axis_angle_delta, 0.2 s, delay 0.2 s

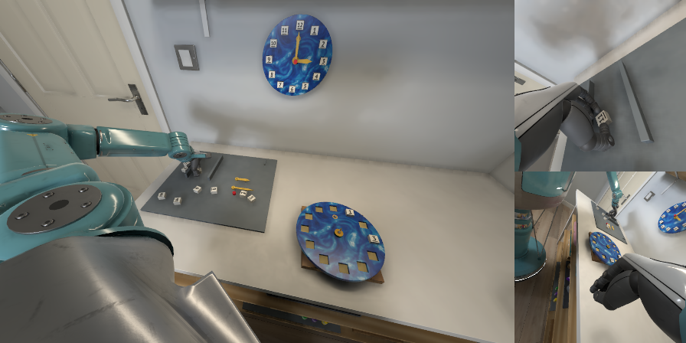R 502 -261 143, 0 0 -100, 0 100 0, 0, tips 11 43 121, 22 48 125, 3 51 126. L 353 647 14, -1 0 -100, -52 -85 1, 14, tips 17 -26 107, 17 -66 108, 6 -43 74. Base. Head 47 41. Camera 155 62 500, 52 55 -66, 73 -68 0

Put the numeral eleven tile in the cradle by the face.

right position: 0.0 0.0 0.0; thumb: -0.1 0.0 0.0; index: 0.0 -0.1 0.0; middle: 0.0 -0.1 0.0
left position: 0.0 0.0 -0.3; rotation: 0.90 -0.38 -0.21 0.1; gripper: 0.6; thumb: 0.1 -0.4 0.0; index: 0.1 0.6 0.0; middle: 0.0 0.0 0.0
base: 0.0 0.0 0.0
